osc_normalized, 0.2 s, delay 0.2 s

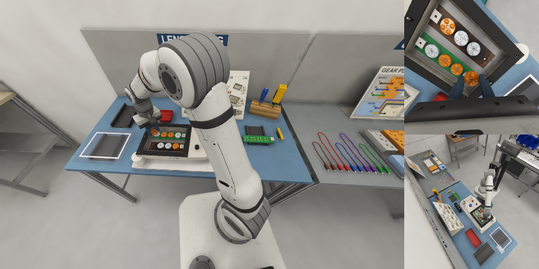R 475 320 120, 0 1 -100, -55 83 1, 33. Base. Head -8 51. Camera -1 139 641, 62 -9 -78, -14 -99 0

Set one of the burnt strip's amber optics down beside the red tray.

[0.268, -0.079, 0.003, 0.000, 0.004, -0.366, 0.51, 0.000, 0.000, 0.000, 0.000, 0.000]
